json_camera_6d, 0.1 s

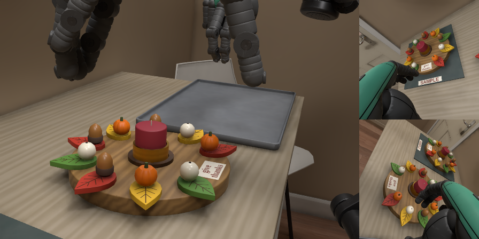R 93 -118 676, -6 95 32, -61 22 -76, 60, tips 15 9 124, 23 84 125, 7 84 125, -10 40 66, -21 39 60. L -9 -38 264, -6 94 32, 100 8 -4, 96, tips 15 12 123, 21 -106 124, 4 -106 125, -13 -107 122, -28 -104 102. Base. Camera 282, 6 -94 -32
{"right": {"position": [0.093, -0.118, 0.676], "rotation": [0.790, 0.236, -0.566, -0.611, 0.220, -0.761], "gripper": 0.060, "thumb": [0.015, 0.009, 0.124], "index": [0.023, 0.084, 0.125], "middle": [0.007, 0.084, 0.125], "ring": [-0.010, 0.040, 0.066], "little": [-0.021, 0.039, 0.060]}, "left": {"position": [-0.009, -0.038, 0.264], "rotation": [0.067, -0.321, 0.945, 0.996, 0.076, -0.045], "gripper": 0.096, "thumb": [0.015, 0.012, 0.123], "index": [0.021, -0.106, 0.124], "middle": [0.004, -0.106, 0.125], "ring": [-0.013, -0.107, 0.122], "little": [-0.028, -0.104, 0.102]}, "base": [0.000, 0.000, 0.000]}

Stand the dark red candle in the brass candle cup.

{"right": {"position": [0.102, -0.117, 0.684], "rotation": [0.793, 0.232, -0.563, -0.607, 0.226, -0.761], "gripper": 0.060, "thumb": [0.015, 0.009, 0.124], "index": [0.023, 0.084, 0.125], "middle": [0.006, 0.084, 0.125], "ring": [-0.010, 0.040, 0.066], "little": [-0.022, 0.039, 0.060]}, "left": {"position": [-0.009, -0.038, 0.263], "rotation": [0.067, -0.320, 0.945, 0.996, 0.076, -0.045], "gripper": 0.096, "thumb": [0.015, 0.012, 0.123], "index": [0.021, -0.106, 0.124], "middle": [0.004, -0.106, 0.125], "ring": [-0.013, -0.107, 0.122], "little": [-0.028, -0.104, 0.102]}, "base": [0.000, 0.000, 0.000]}
